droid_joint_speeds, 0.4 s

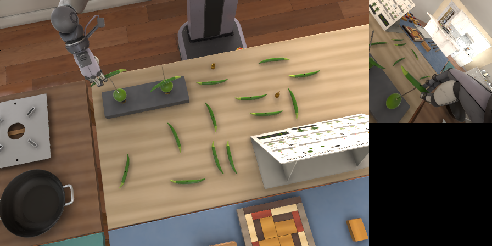R joints 139 73 48 56 -59 -69 -31, 508 -512 238, 4 8 -100, 99 15 5, 6, tips 13 29 104, 21 46 106, 5 48 105, -9 36 47. Torso joints 710. Base. Camera 984 -310 1109, -31 3 -95, 19 98 -3

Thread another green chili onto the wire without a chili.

[-0.10, 0.12, -0.06, 0.14, 0.01, 0.20, -0.03, 1.00, -0.002, -0.002, 0.002, 0.000, 0.000, 0.000, 0.000, 0.000, 0.000, 0.000, 0.000, 0.000, 0.000, 0.000, 0.000, 0.000]
